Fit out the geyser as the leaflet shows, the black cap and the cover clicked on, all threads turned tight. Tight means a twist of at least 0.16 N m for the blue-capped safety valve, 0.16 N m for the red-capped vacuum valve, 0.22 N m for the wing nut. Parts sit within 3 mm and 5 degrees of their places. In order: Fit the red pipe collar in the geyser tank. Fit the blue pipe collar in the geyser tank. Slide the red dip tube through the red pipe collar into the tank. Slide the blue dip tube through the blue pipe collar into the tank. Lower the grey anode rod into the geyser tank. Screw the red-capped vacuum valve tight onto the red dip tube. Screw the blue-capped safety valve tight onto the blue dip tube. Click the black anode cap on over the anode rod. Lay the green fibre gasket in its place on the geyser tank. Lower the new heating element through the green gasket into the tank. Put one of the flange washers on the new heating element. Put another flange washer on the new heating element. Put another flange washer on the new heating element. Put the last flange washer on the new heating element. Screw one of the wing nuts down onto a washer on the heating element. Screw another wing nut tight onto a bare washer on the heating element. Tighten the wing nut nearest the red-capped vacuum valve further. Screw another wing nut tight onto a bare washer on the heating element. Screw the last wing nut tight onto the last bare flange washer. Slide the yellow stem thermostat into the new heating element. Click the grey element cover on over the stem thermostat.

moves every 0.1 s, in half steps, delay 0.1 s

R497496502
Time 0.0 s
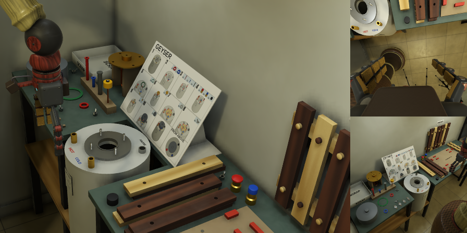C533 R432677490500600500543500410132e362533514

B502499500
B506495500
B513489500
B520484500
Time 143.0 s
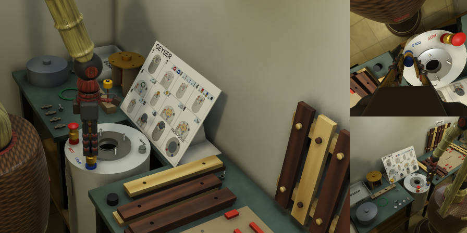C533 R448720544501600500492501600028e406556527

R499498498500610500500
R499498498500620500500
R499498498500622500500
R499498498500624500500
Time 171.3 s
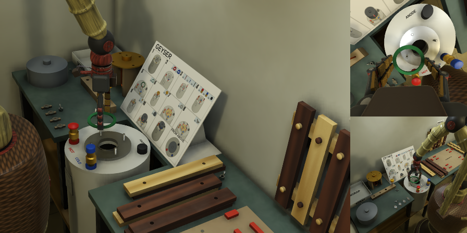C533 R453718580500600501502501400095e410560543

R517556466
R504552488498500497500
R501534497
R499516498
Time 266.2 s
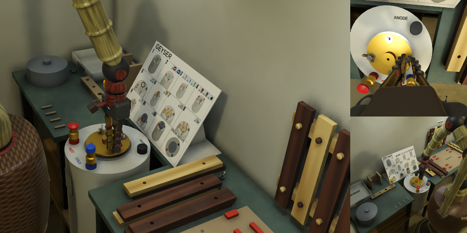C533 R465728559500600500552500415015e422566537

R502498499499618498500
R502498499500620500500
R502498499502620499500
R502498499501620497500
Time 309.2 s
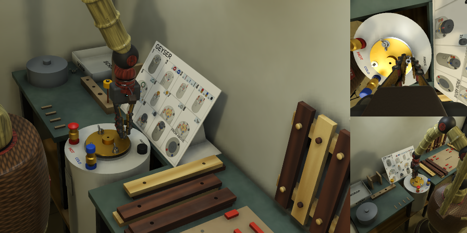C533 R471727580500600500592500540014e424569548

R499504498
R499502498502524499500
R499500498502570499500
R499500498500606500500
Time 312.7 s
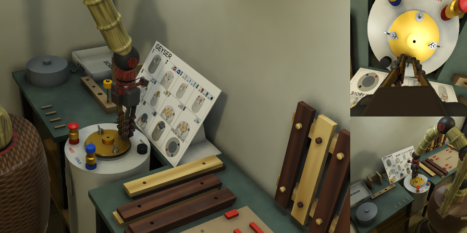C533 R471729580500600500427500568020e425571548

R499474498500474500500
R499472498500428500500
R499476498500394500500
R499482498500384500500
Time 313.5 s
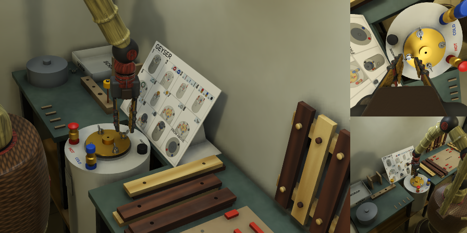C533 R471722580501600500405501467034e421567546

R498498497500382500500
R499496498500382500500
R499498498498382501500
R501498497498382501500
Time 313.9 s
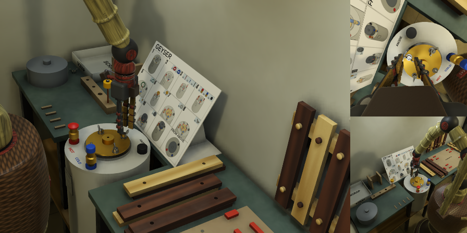C533 R471722580501600500473500404034e421567546

R501498497501382502500
R501496497501382502500
R498496497500382500500
R498496497500382500500
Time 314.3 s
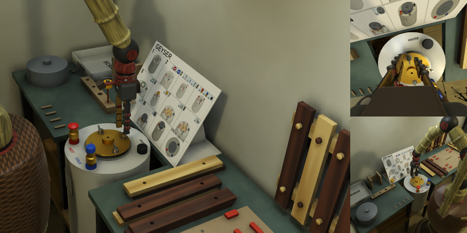C533 R471722580500600500546500411034e421567546

R498496497500382500500
R499498498500382500500
R499498498500382500500
R499498498500382500500
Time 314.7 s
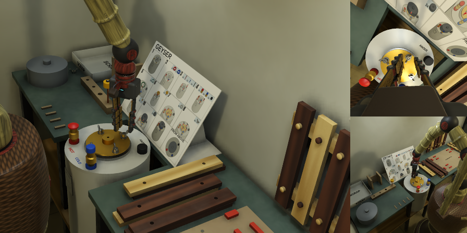C533 R471722580501600500597499477034e421567546

R499496498500382500500
R498496497500382500500
R498494497500382500500
R499492498501382502500
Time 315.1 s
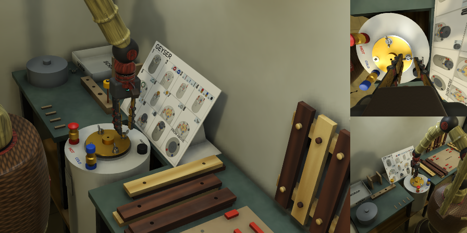C533 R470722580501600500574500567034e421567546

R499500498501406502500
R501514497500452500500
R498522497500488500484
R499516498
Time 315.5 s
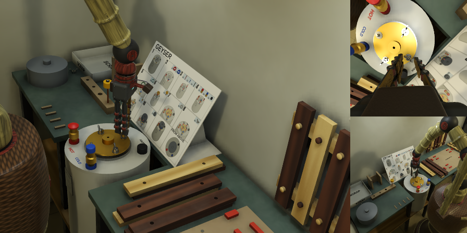C533 R471724580500600500530500595034e423568547

R499508498500526500500
R501502497499572498500
R498498497501606497500
R500496500501618497500
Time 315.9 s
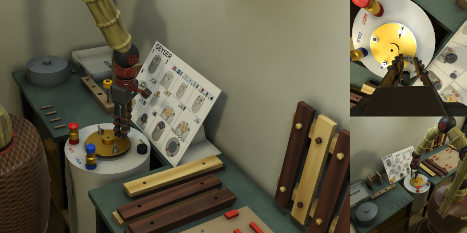C533 R470726579500600499559501580027e424569548

R503496501502618499500
R502496499500618500500
R502496499502620499500
R502496499502620499500
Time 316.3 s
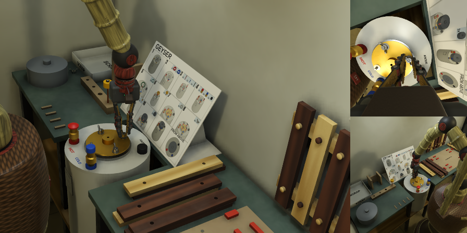C533 R470726580500600500600500508018e424569547

R501496497500618500500
R501496497500618500500
R501496497499618498500
R501496497499618498500
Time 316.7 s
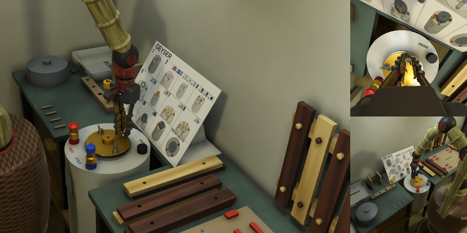C533 R470726580500600500571500429018e424569547

R501496497500618500500
R500496496502618499500
R498496497502620499500
R498496497500620500500
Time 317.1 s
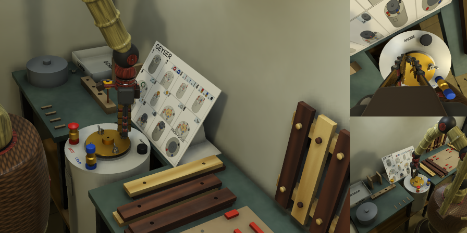C533 R471726580500600500504500400018e424569547

R498498497500618500500
R498498497500618500500
R496498498500618500500
R497498499500618500500
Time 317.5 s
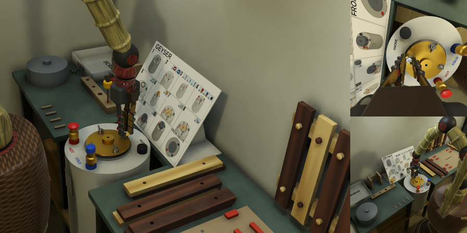C533 R471726580500600500420500440018e424569547

R497498499499618498500
R497498499499618498500
R499498498502618499500
R498498497502620499500
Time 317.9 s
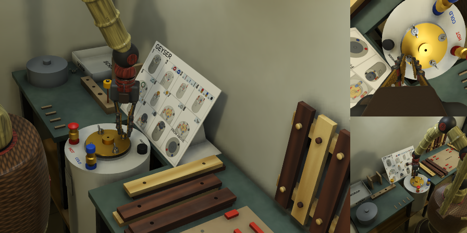C533 R471726580501600499401501511018e423569548

R498498497500594500500
R496498498500546500500
R499496498500512500500
hold
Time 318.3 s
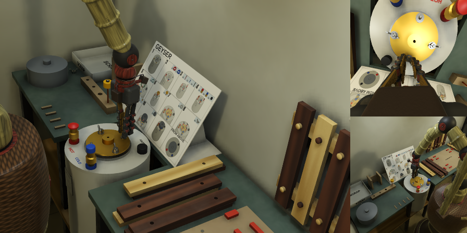C533 R471726580500600500427501568018e423569547

R499496498
R499492498500474500516
R499482498500426500500
R499476498501390502500
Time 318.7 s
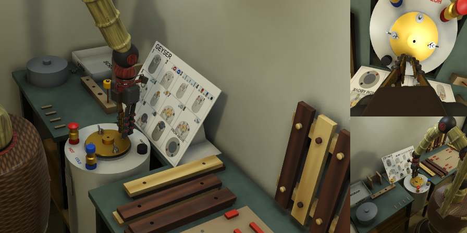C533 R471726580500600499423501563018e423569547

R498480497501378502500
R501488497500376500500
R501494497500376500500
R499496498501376502500
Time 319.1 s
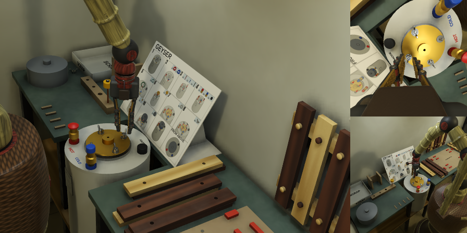C533 R471723580501600499404501474032e421567546

R499496498501376502500
R501496497500376500500
R498496497500378500500
R498498497500378500500
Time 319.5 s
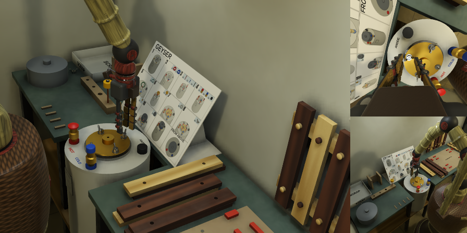C533 R471723580501600500450500413034e421567546

R499498498500376500500
R501498497500376500500
R501496497500376500500
R498496497500378500500
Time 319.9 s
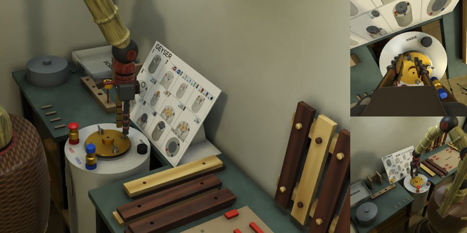C533 R471723580501600500547500412034e421567546

R498496497500378500500
R499498498498376501500
R499498498498376501500
R499498498501376502500
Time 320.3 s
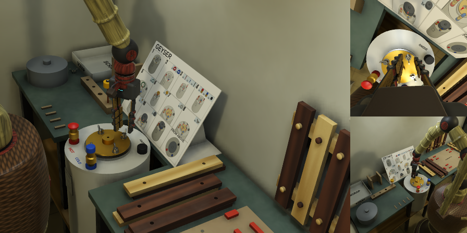C533 R471722580501600500596499471034e421567546

R499496498501378502500
R498496497500378500500
R498496497500376500500
R498498497500376500500
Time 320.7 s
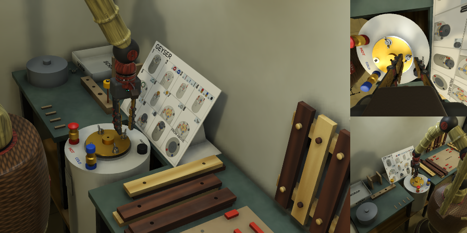C533 R471723580500600500576500565034e422567546

R501498497500376500500
R499496498500376500500
R499492498501378502500
R499498498501404502500
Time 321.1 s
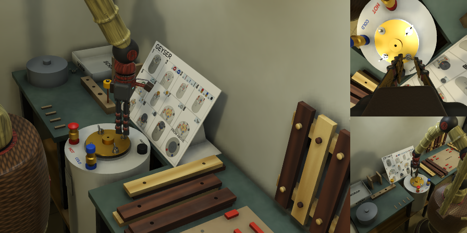C533 R471722580500600499496501600034e422567546

R500512496500452500500
R498520497500486500484
R499518498
R499508498502528499500
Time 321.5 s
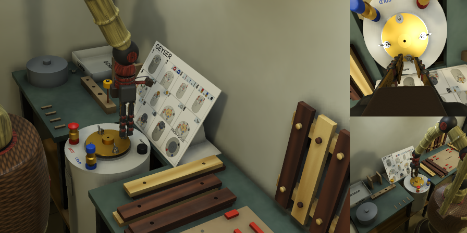C533 R470725580500600499464501593034e424569548

R501502497502576499500
R501498497500610500500
R499498498500622500500
R499498498499624498500
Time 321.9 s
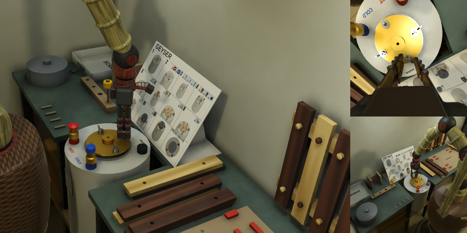C533 R471727580500600500520500598031e424569548

R501496502501624497500
R503496501501622497500
R502496499500622500500
R502494499500624500500
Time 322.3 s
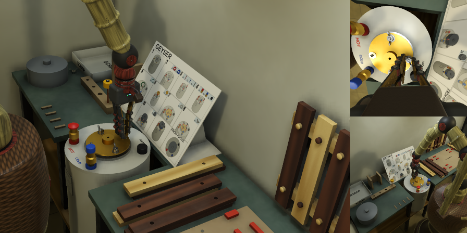C533 R470727580500600500583500555018e424569548

R502494499502624499500
R502496499501624497500
R501496497499624498500
R501496497500624500500
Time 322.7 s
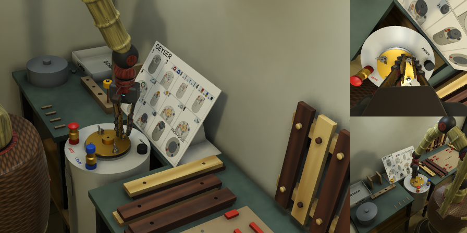C533 R470727580500600500595500469018e424569548

R501496497502624499500
R501496497502624499500
R500496496500622500500
R498496497500622500500
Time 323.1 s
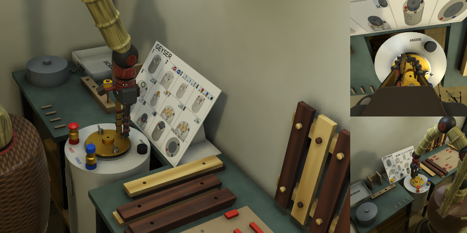C533 R471727580501600500535500406018e424569548

R498496497500624500500
R498496497500624500500
R498498497500624500500
R499498498499624498500
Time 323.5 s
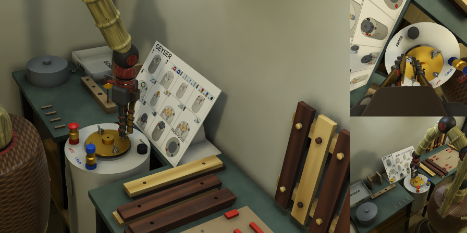C533 R471727580500600500440500420018e424569547

R497498499499624498500
R497498499502624499500
R499498498502624499500
R498498497500624500500
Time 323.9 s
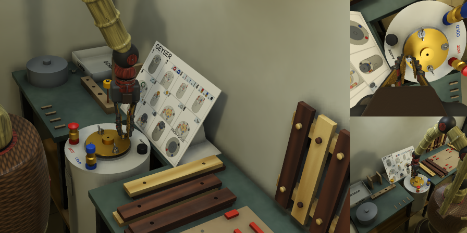C533 R471727580500600500401500486018e424569548

R498498497500622500500
R499498498500596500500
R497496499500550500500
hold
